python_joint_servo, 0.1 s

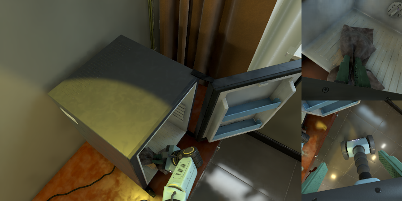R joints 115 5 -71 82 114 -112 86, 355 28 1310, 0 0 -100, 0 -100 0, 110. L joints 59 53 -95 85 -157 81 122, 482 487 837, 30 70 -65, 91 -41 -1, 12. Torso joints 350. Camera 188 505 1785, 55 -4 -83, -17 -98 -6
right.servo_j([2.009, 0.088, -1.247, 1.430, 1.986, -1.961, 1.498])
right.gripper.move(0.110)
left.servo_j([1.024, 0.917, -1.657, 1.484, -2.733, 1.409, 2.125])
left.gripper.move(0.012)
torso.move(0.350)

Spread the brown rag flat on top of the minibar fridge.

right.servo_j([2.009, 0.084, -1.248, 1.422, 1.984, -1.962, 1.494])
left.servo_j([1.033, 0.867, -1.642, 1.362, -2.705, 1.348, 2.073])
left.gripper.move(0.007)
